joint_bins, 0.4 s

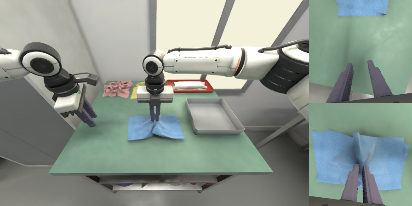R joints 102 11 -100 86 102 -83 73, 457 -2 77, 0 0 -100, 0 -100 0, 10. L joints 113 59 -106 117 98 -86 -16, 422 260 109, 10 0 -100, -95 -30 -10, 34. Torso joints 301. Base. Head 0 43. Camera 153 0 456, 73 0 -68, 0 -100 0

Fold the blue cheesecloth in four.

144 134 136 119 143 111 115 14 128 128 128 128 128 128 128 68 128 128 128 128 128 128
